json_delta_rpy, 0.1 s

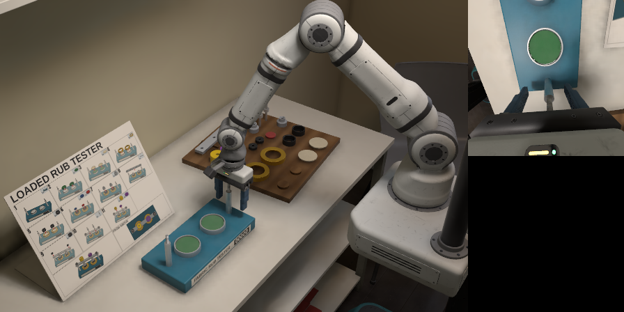R 504 222 85, 0 0 -100, 100 0 0, 73. Base. Camera -287 1306 1203, 47 -66 -58, -81 -59 1

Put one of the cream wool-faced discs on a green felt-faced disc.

{"arm": {"position": {"x": -1.3, "y": -24.3, "z": 1.0}}}
